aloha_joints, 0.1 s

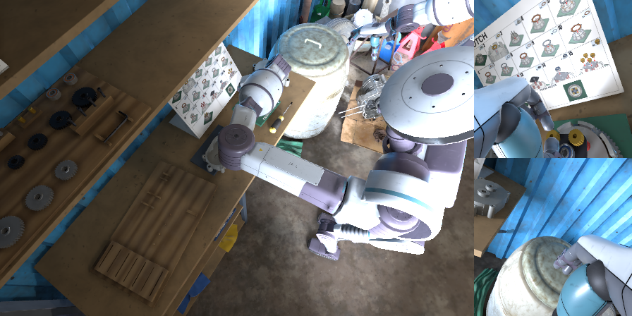R joints 62 140 -78 133 66 -11 48, 299 -654 151, 0 0 -100, 94 -35 0, 119, tips 21 -14 152, 30 130 154, 6 130 155. L joints 117 3 -101 94 55 -93 110, 696 -214 97, 0 2 -100, -96 -29 0, 4, tips 24 -41 133, 27 -75 135, 9 -54 87. Torso joints 448. Base. Camera 324 556 1185, 23 -37 -90, -89 -44 -5
[2.044, 0.056, -1.755, 1.640, 0.962, -1.620, 1.916, 0.03, 0.024, -0.041, 0.133, 0.027, -0.075, 0.135, 0.009, -0.054, 0.087, 1.089, 2.435, -1.369, 2.314, 1.150, -0.194, 0.836, 1.00, 0.021, -0.014, 0.152, 0.030, 0.130, 0.154, 0.006, 0.130, 0.155, 0.448, 0.000, 0.000, 0.000]

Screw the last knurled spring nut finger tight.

[2.061, 0.174, -1.776, 1.732, 0.909, -1.291, 1.529, 0.00, 0.025, -0.045, 0.131, 0.028, -0.070, 0.133, 0.009, -0.054, 0.085, 1.088, 2.434, -1.368, 2.313, 1.149, -0.196, 0.837, 1.00, 0.021, -0.014, 0.152, 0.030, 0.130, 0.154, 0.006, 0.130, 0.155, 0.448, 0.000, 0.000, 0.000]
